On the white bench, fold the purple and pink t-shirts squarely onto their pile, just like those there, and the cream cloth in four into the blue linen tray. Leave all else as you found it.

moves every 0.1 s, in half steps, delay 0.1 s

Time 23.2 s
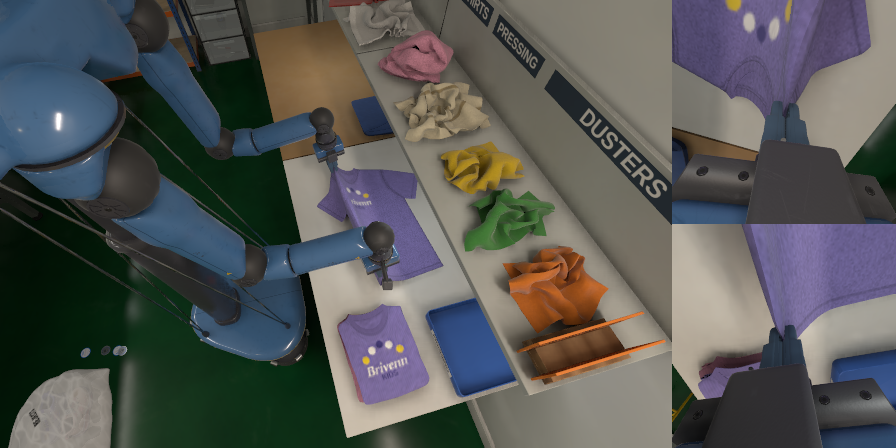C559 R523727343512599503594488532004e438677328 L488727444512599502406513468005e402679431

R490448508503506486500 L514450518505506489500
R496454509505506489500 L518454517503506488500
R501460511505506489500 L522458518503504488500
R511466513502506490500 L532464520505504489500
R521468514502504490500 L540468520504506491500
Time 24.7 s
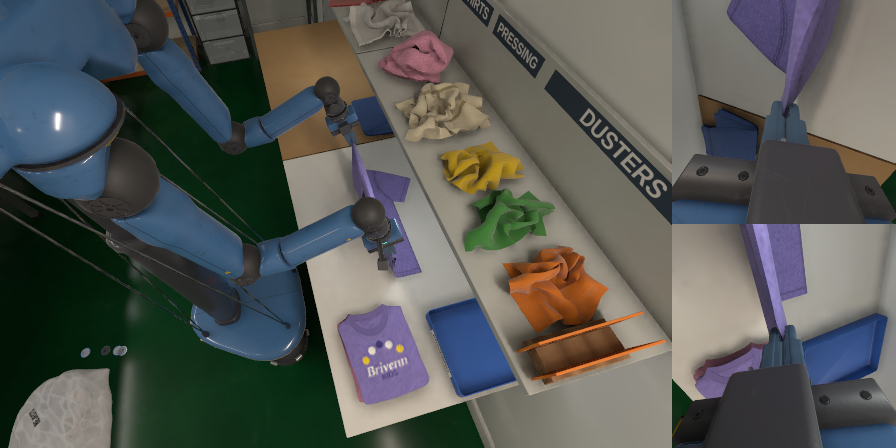C559 R529706350533594508592467521004e436677329 L506706455533594507408534479005e413677434

hold
hold
hold
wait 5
R498508500500500498500 L498508500500500498500
R498518500501500496500 L498518500
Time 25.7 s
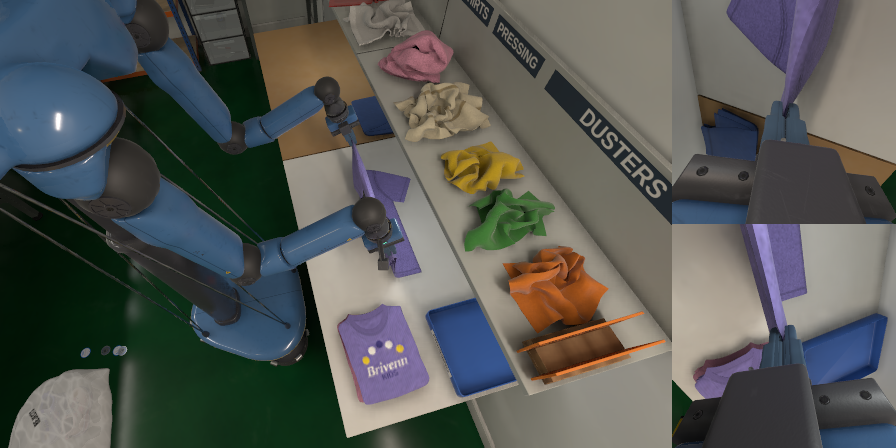C559 R529706350532594508592467521004e436677329 L506706455533594507408534479005e413677434

R494526499501500494500 L494528499501500496500
R490532498501500494500 L492532498501500494500
R484534496501500494500 L486532497502500492500
R481530495501500494500 L481530495
R475528494501500494500 L473528493501500494500
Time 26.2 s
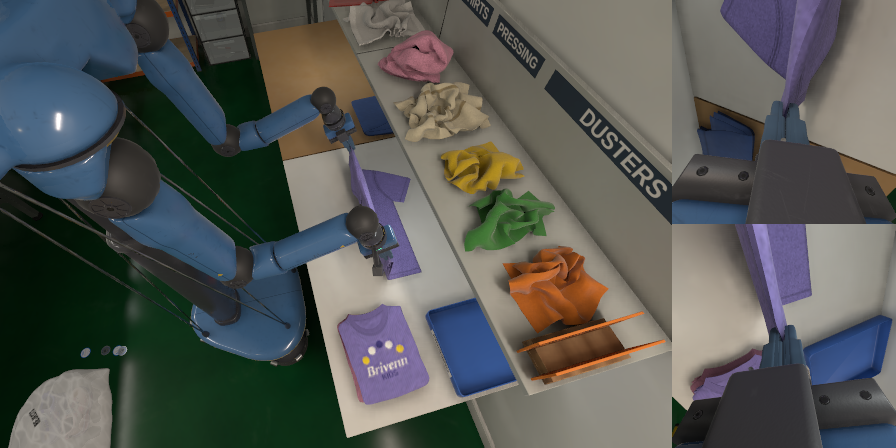C559 R527714349536593509590463521004e430679327 L504714454537593508410538480005e406679432

R471526493501502494500 L471526493501500494500
R471526493501502494500 L471526493501500494500
R471528493501500494500 L471528493501500494500
R473528493501500494500 L471528493501500494500
R473526493501500494500 L472526495503500495500
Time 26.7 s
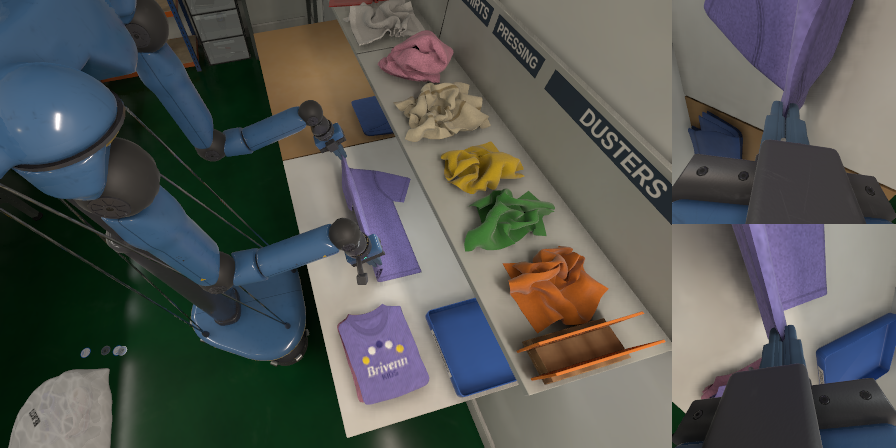C559 R520721348541591510589458519004e418680324 L497721453541591509412542480005e395680430

R473526493501500494500 L474526496503500495500
R473528493501500494500 L473528493501500494500
R473528493501500494500 L471528493501500494500
R473526493501500494500 L473526493501500494500
R471526493501500494500 L473526493501500494500
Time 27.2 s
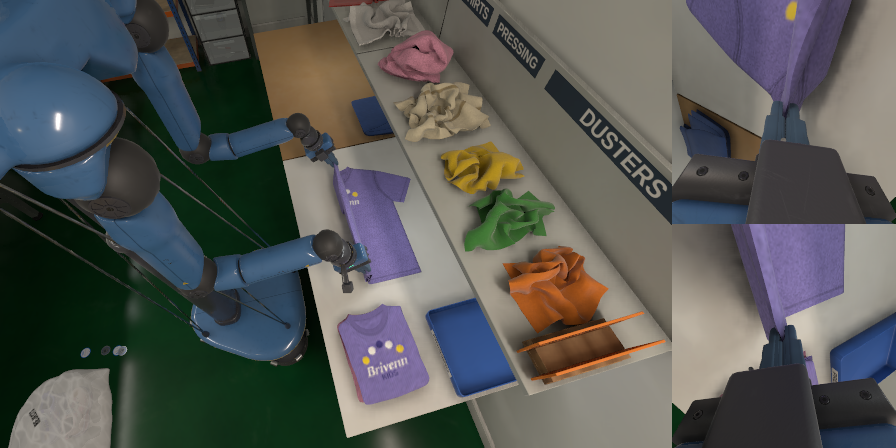C559 R512729346546588511586453519004e407680322 L488729451546588510414548481005e383680427

R471526493501500494500 L473526493501500494500
R473526493501500494500 L471526493
R473524493501500494500 L471526493501500496500
R471524493 L473526493501500494500
R471526493501500496500 L471526493501500494500
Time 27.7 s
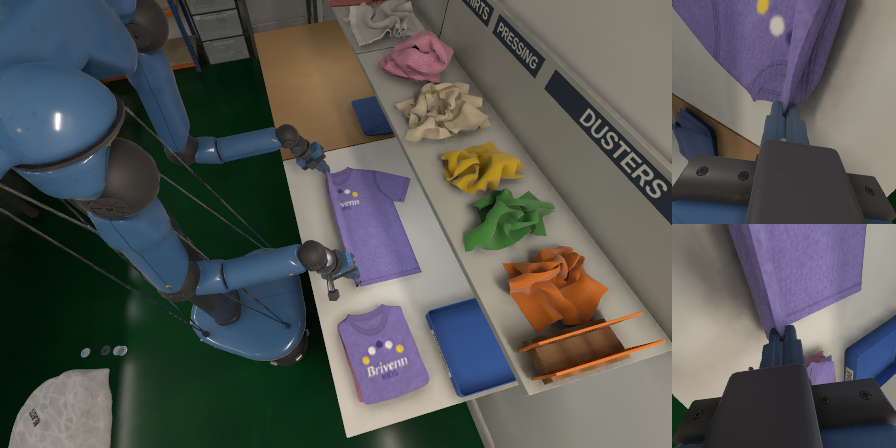C559 R504737344550585512583448518004e397678320 L481737449551586511416552482005e374678425

R471526493500500494500 L471526493501500494500
R469524492500500494500 L471524493
R469522492501500494500 L469522492501500496500
R469520492501500494500 L467520494501500494500
R467516492501500496500 L465518493
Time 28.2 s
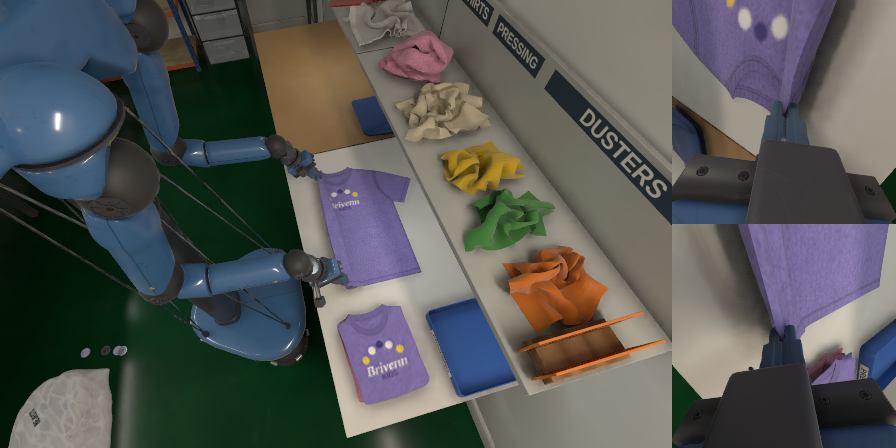C559 R496744342554583513581444518004e388676318 L473744447555583512419556482005e365676423

R465514491 L465514491500500498500
R467512492500500498500 L467510492500500498500
R469508492 L471508493
R475506494500500498500 L477506494500500498500
R483502496 L483504496
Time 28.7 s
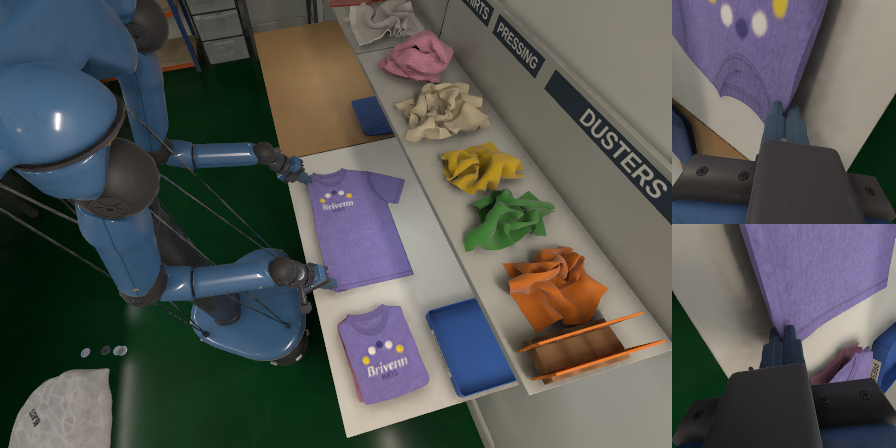C559 R487747340556582513580442518004e380673316 L463747445557582512420558482005e357673421

L490502498
R498500500
hold
hold
hold
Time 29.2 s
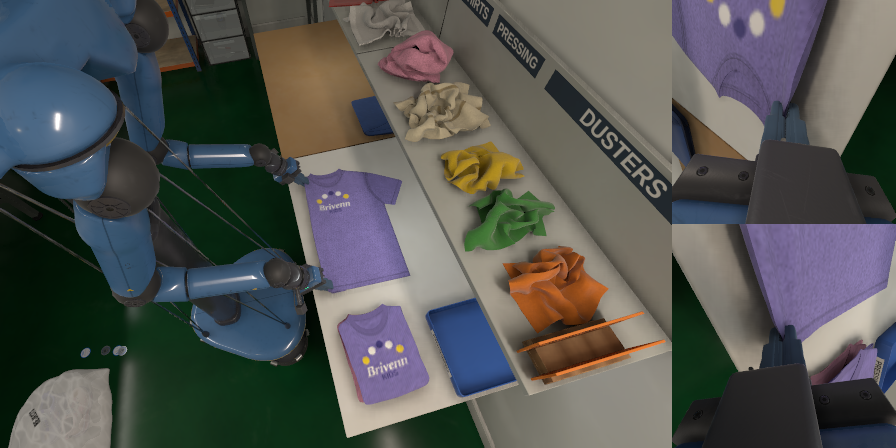C559 R484748340557581513579442518004e378672315 L461748445557581513421558482005e355672420

R500500500500500500514 L500498500500500500513
hold
hold
hold
hold
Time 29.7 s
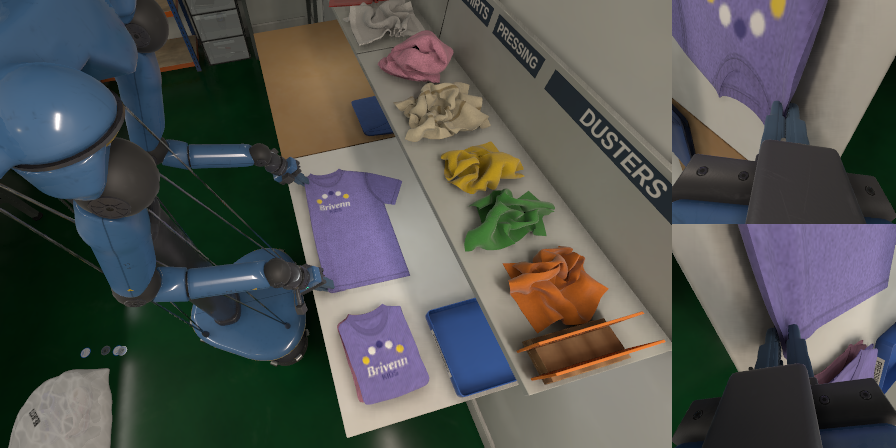C559 R484748340557581513579442518018e378672315 L461748445557581512421558482010e355672420

hold
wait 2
R486484497 L484484496
R473466493500500500503 L473468493500500500503
R473456493499500504500 L475456494499500504500
R486450497498500510508 L486450497498500510508
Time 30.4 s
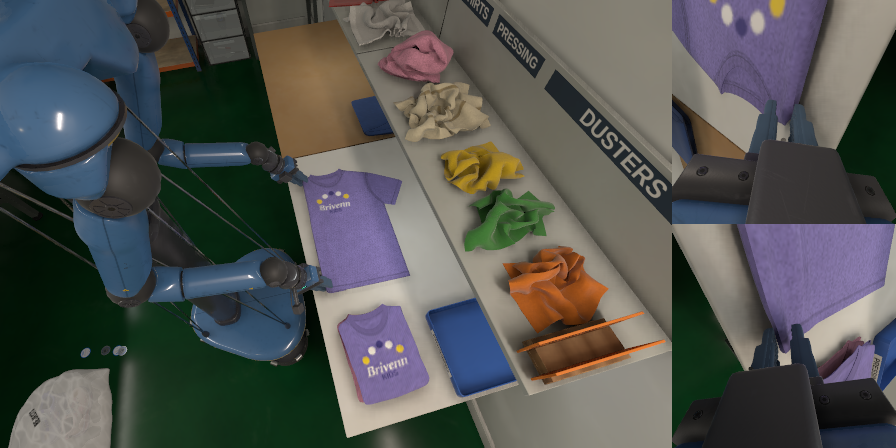C559 R482744339557581513579442518018e374670314 L458744444557581512421558482018e351671420

R517452504496500517500 L516454504496500517500
R549460512494500523505 L547460512494500523513
R572466518494500525500 L570464517494500525500
R582472520493500527505 L582472520493500527505
R580482520493500527500 L580482520493500527500
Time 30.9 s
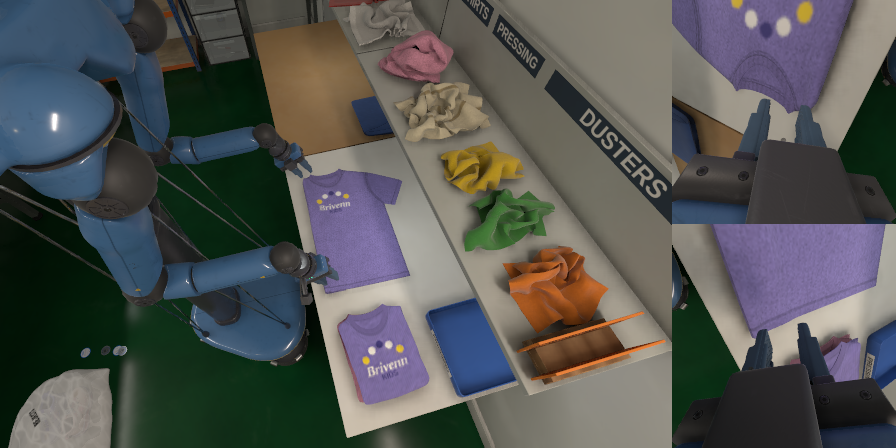C559 R488732341542590510588457520031e386675317 L465732445543590509412544481031e362675422

R574490518494500525503 L574490518494500525503
R568496517496500524500 L568496517494500523500
R566500516496500524503 L568500517494500523503
R568506515494500523500 L568504517494500523500
R570510515495500521503 L570508517495500521503
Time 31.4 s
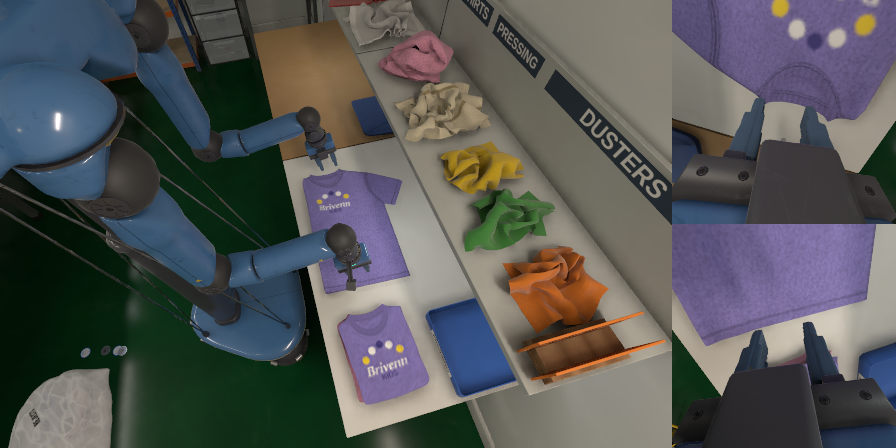C559 R509730345519598505596480521042e420680325 L485730450520598504404520479042e396680430

R566512516495500519500 L566512514495500519500
R556514514496500517500 L557514512496500517500
R543514511497500514500 L543514511497500514500
R529510507498500508500 L531510508498500508500
R514504503 L516504504
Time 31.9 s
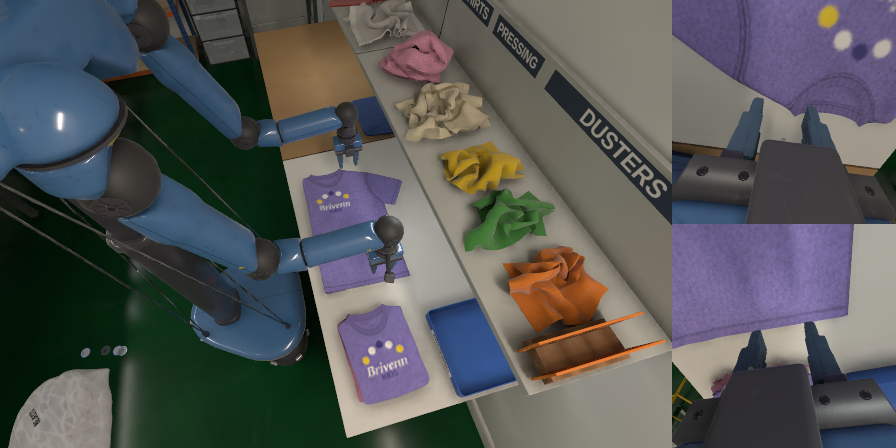C559 R526734349501600501598499522045e447674331 L502734454501600500402501478045e423674436

R504500501500500500500 L502500500500500500500
hold
hold
R498512500 L500512500
R498524500 L500524498
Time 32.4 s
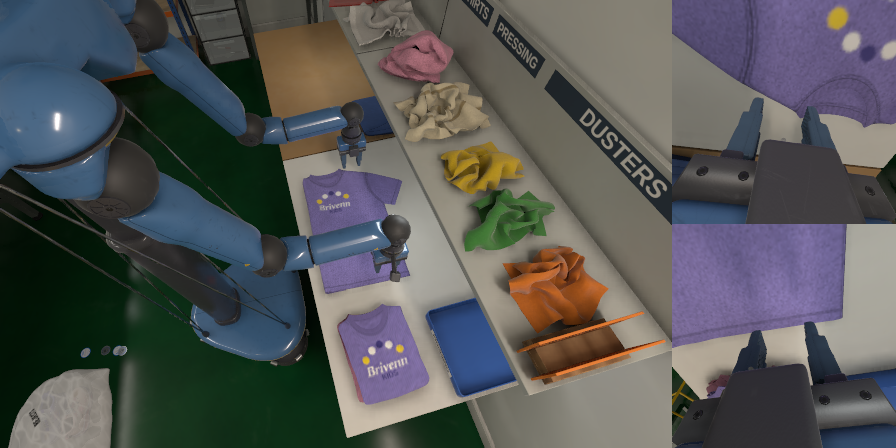C559 R528735350499600501598501522045e450672332 L504735454500600499402500478045e426672437

R498538500 L501538496
R498546500 L501546496
R498546500 L499546496
R498542500 L499540496
R498532500 L500532498
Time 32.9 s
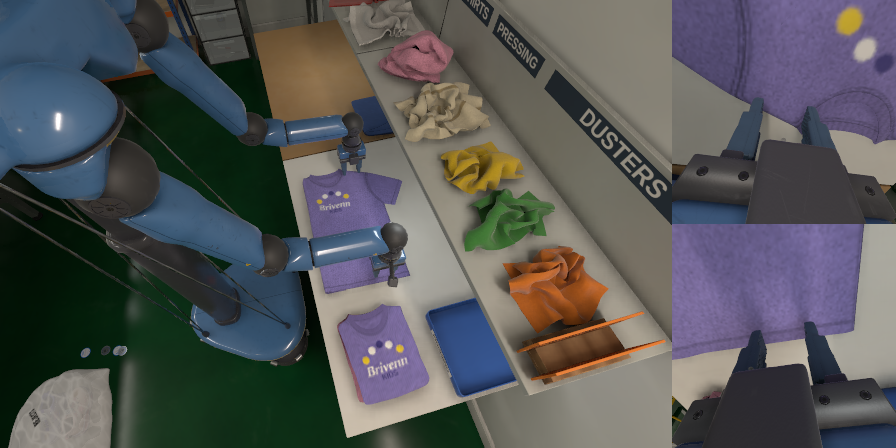C559 R527745349499600501598501522045e451672332 L504745454500600499402499478045e428672437

R500522500 L500522498
R500510500 L498512500
L498504500
hold
hold
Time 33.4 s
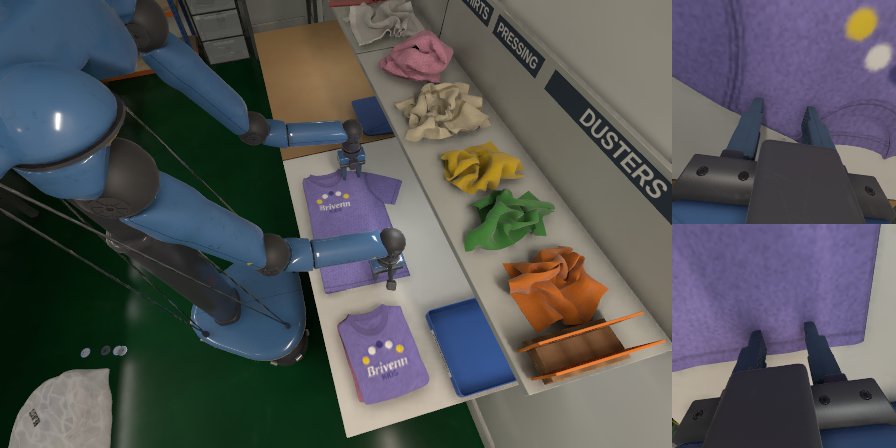C559 R527750349499600501598500522045e452672332 L504751453500600499402500478045e429671437

hold
R500502502
R500504502 L500502500
R498504500 L500504500
R498504500500500500495 L500502500500500500495
R498504500 L498502500
R496506499500500502490 L496504499500500500490
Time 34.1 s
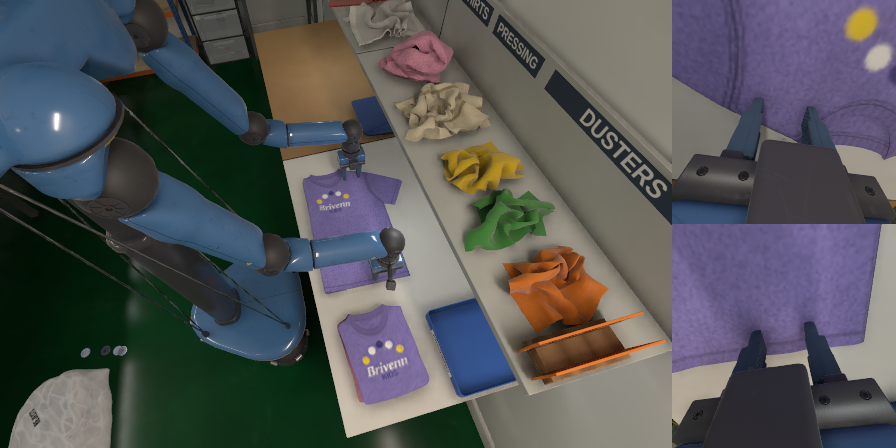C559 R527751350500600501598500522045e452672332 L504751453500600499402500478045e429671437

R494506499500500502490 L494504499500500500490
R492504498500500500490 L494504499500500500492
R492506498 L494504499
R494506499500500502497 L494504499500500502496
R492506498 L494504499
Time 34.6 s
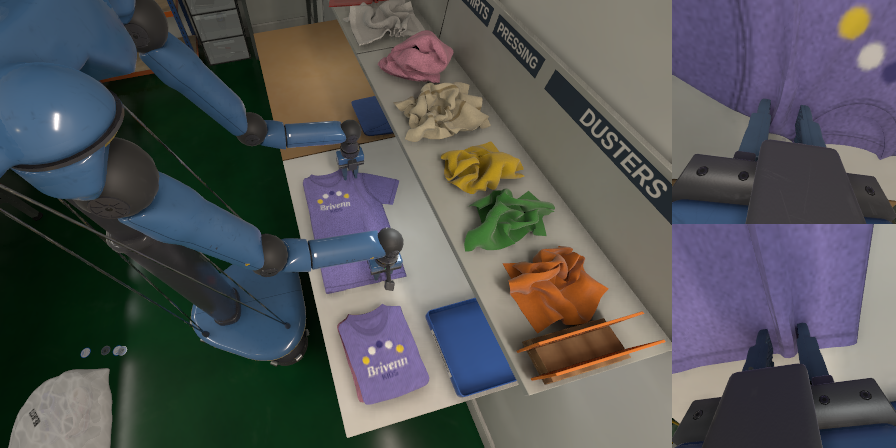C559 R526751349500600500598500522030e451672332 L503751453500600499402500478030e427672437

R492506498500500502495 L496504499500500500495
R492506498 L494504499
R492506498500500500495 L494506499500500500496
R492506498 L492506498
R492506498500500502496 L494506499500500502495
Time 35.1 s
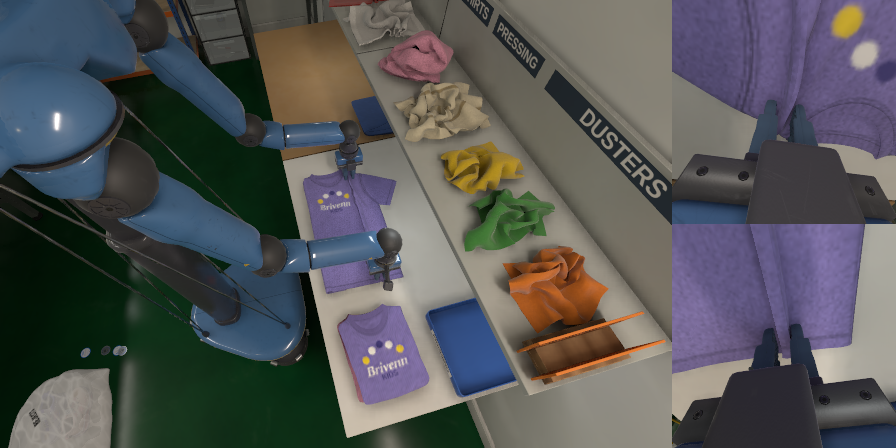C559 R525751349500600500598500522018e449673332 L502751453500600499402500478017e426672437

L494506499
R494506499500500500496 L494506499500500500496
R492508498 L494506499
R492506498500500502497 L494506499500500500497
R492506498 L492506498
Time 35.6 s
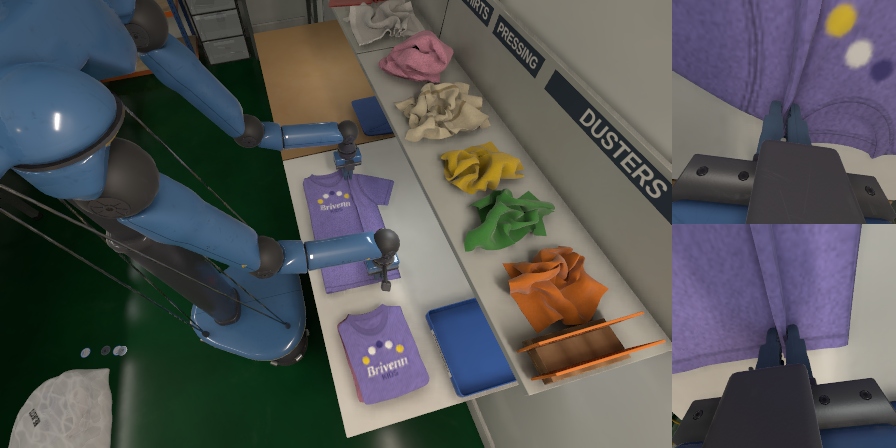C559 R524751349500600500598500522010e448673331 L501751452500600499402500478008e425673436

R494506499 L494506499
R492506498 L494506499
R492506498 L492506498
L494506499500500502490
hold
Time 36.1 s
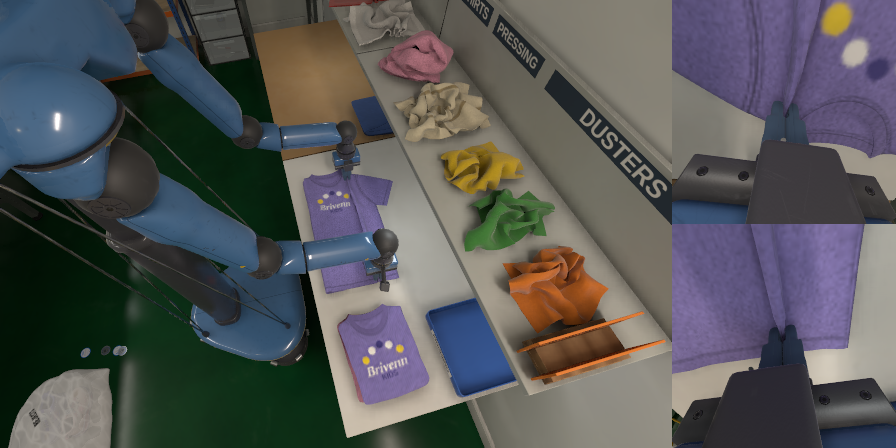C559 R522751348500600500598500522006e447674331 L500751452501600499402500478004e423674436

hold
hold
hold
R494498499 L494496499
R492488498 L492486500
R494472499 L494472500502500500500
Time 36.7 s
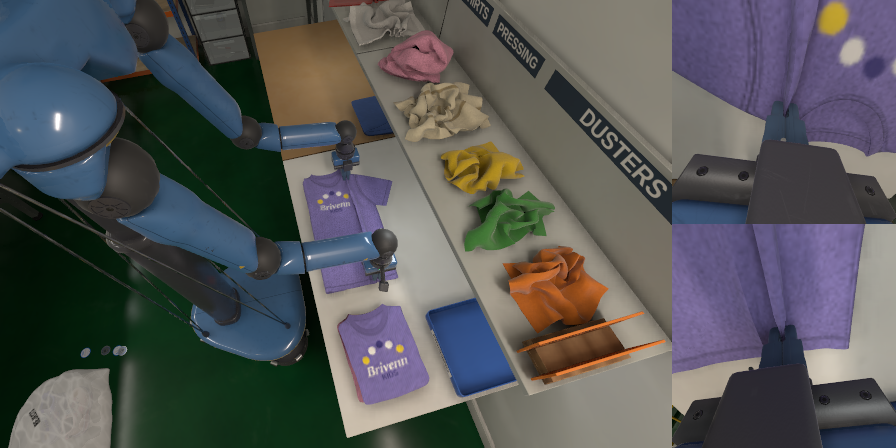C559 R521750348499600500598501522005e446674331 L499750452500600499402500478004e423674436

R492462498 L492460498
R488460497 L488458497
R488458497 L486458497
R488458497 L486458497
R486460497 L486460497
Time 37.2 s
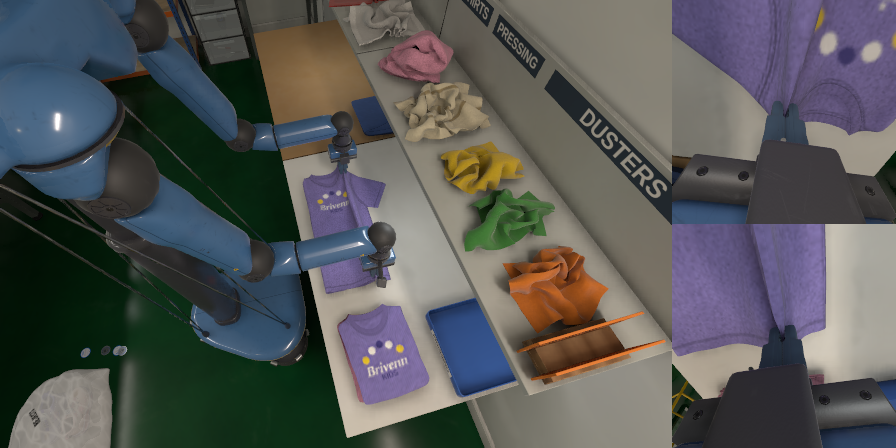C559 R519739348499600500598501522005e442676330 L496739451500600500402500478004e418675435

R484462496 L486462497
R484462496 L484462496
R483462494500500498500 L481464495500500500500
R479464493501500496500 L479464495500500498500
R477466494501500496500 L477464494501500496500
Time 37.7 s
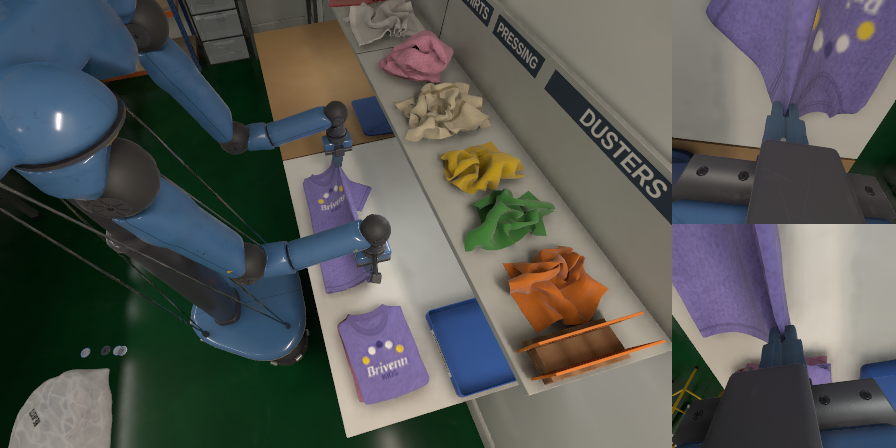C559 R515729346501600500598499522005e437677329 L491729450500600500402500478004e414677434

R475466494 L475466494
R473468493500500498500 L475468494500500498500
R473470493501500496500 L473470493501500496500
R471472493501500496500 L471470493501500496500
R471472493501500496500 L471472493501500496500
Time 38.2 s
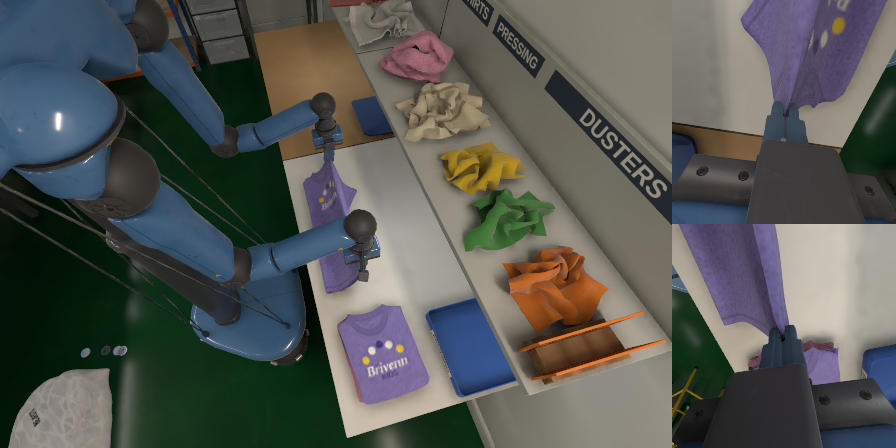C559 R507720345504600501597496522005e430679327 L484719449504600501403504478004e406679432

R469474492501500494500 L469474492501500494500
R469474492501500494500 L467476492501500494500
R467476492501500494500 L467478492501500494500
R465478491501500494500 L467478492502500492500
R465480491501500494500 L465480491501500494500
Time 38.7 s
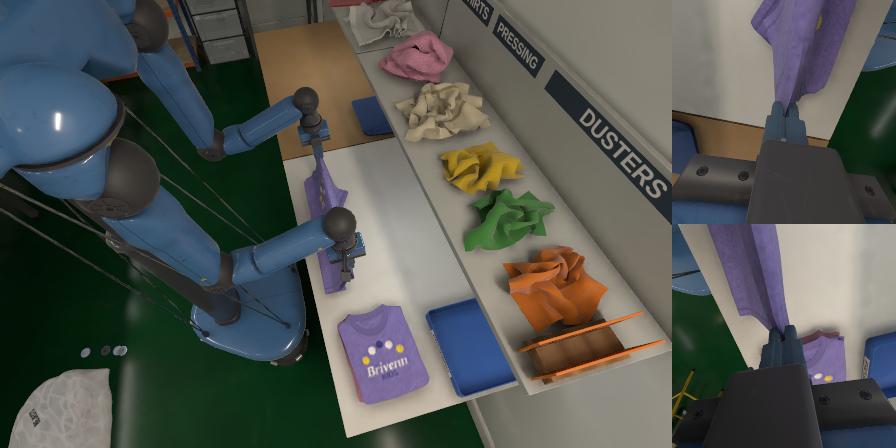C559 R498712343510599502597490522005e420680325 L475712447510599502403510478004e397680430

R465482491501500494500 L463482491501500494500
R463484491501500496500 L463482491
R463484491500500498500 L463484491500500498500
R465486491 L465488491
R469490492500500498500 L469490492500500498500
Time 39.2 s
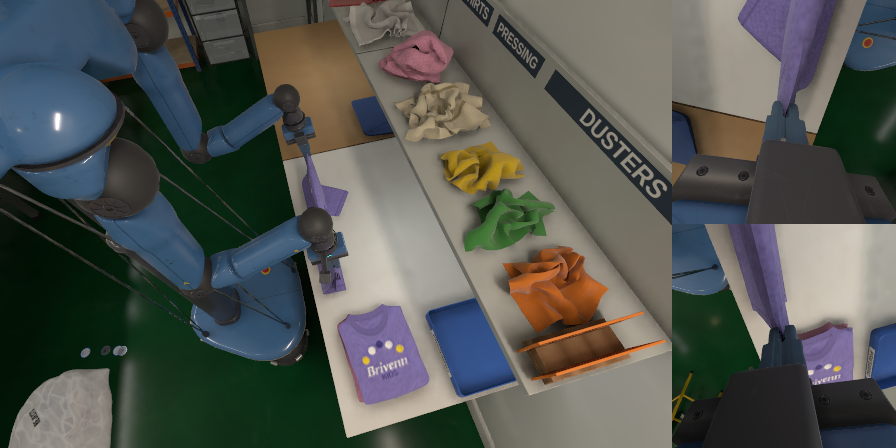C559 R489708341514599503597486522005e409680322 L466708444514599503403514478004e385680428

R475492494 L476492496
R481494495 L482494498
L490496498
hold
hold
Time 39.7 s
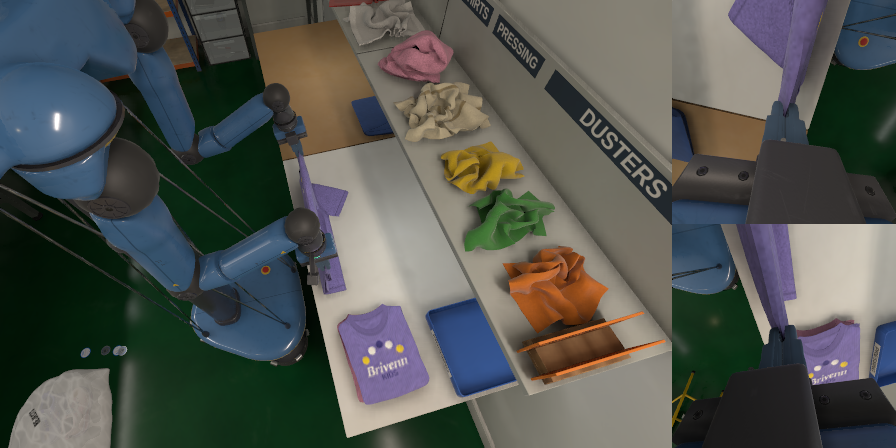C559 R483706339515599504596485521005e403679321 L460706443515599504404515478004e379679426

hold
hold
hold
hold
hold
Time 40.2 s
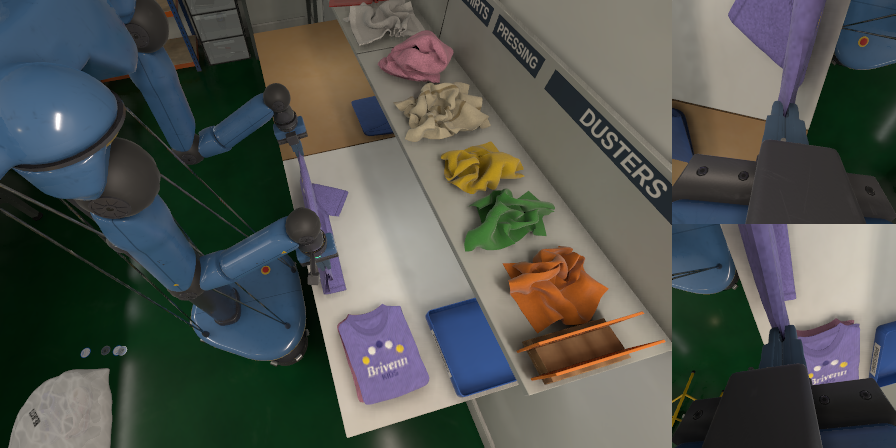C559 R483706339515599504596485521005e403679321 L460706443515599503404515478004e379679427

hold
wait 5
R506504501500500502500 L506506501
R514510503499500504500 L514512503500500502500
R521518505499500506500 L521516505499500506500
R525524506499500506500 L527522507498500508500
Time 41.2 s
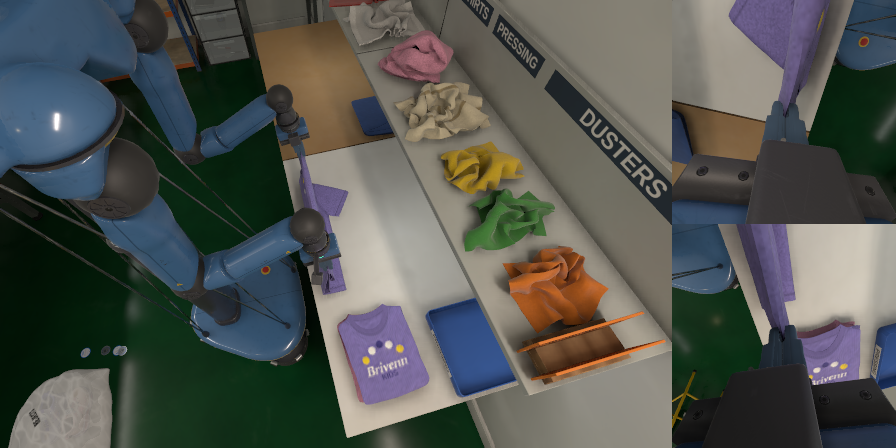C559 R485708340513599503597487522005e405680321 L462708444513599503403514478004e381680427

R529526507499500506500 L529526507498500508500
R529524507498500508500 L529524507499500506500
R525524506498500508500 L527524507499500506500
R525526506498500508500 L525526506498500508500
R525526506498500508500 L525526506498500508500
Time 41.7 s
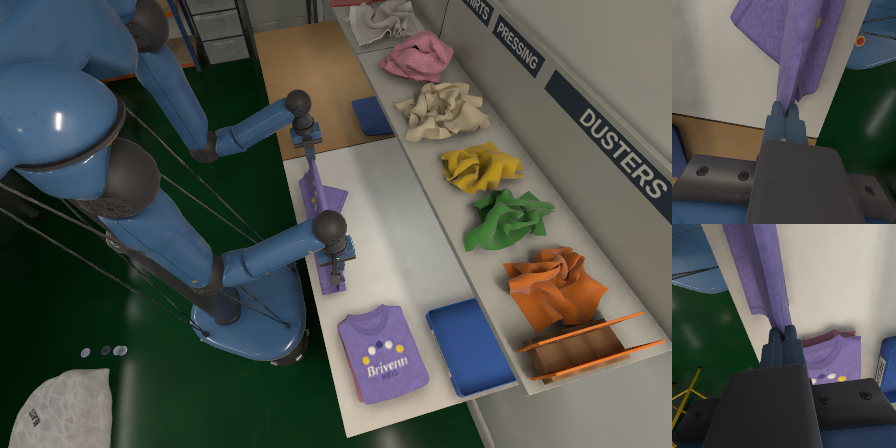C559 R493715342505600502597494522005e414680324 L470715445506600501403506478004e391680429

R527526507499500506500 L527526507498500508500
R527526507499500506500 L527526507500500508500
R527526507498500508500 L525526506500500506500
R525526506498500508500 L526526504499500506500
R523526506498500508500 L525526506498500508500
